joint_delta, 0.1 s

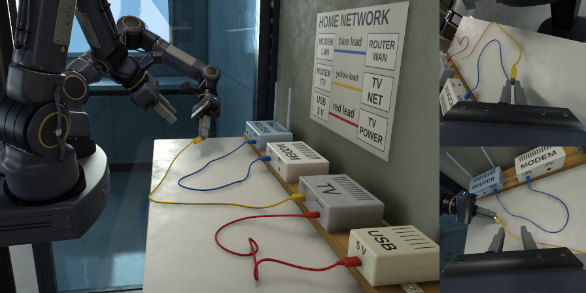R joints -52 24 9 129 97 -41 135, 353 54 161, 66 18 -73, -8 -95 -31, 35. L joints 37 47 39 90 -8 67 20, 462 162 71, -22 -66 -72, -37 74 -56, 7. Torso joints 462. Base. Camera 252 -972 372, 22 93 -28, 97 -22 0

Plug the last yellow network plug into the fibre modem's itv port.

R504515493499476508519500 L511534535486510526424493
